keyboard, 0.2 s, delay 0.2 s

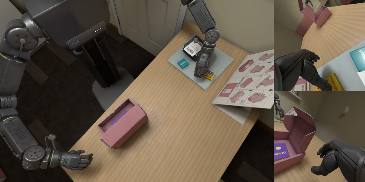R -290 719 -27, 34 93 16, 90 -28 -32, 36, tips 13 15 105, 17 64 105, 3 63 105, -10 64 102, -23 66 92. L 304 814 436, 17 98 -11, 49 2 87, 77, tips 13 5 105, 18 -84 106, 3 -84 105, -11 -85 102, -23 -83 88. Base. Camera 1669, -8 93 35, 100 8 0

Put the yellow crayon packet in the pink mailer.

L> d1 w1
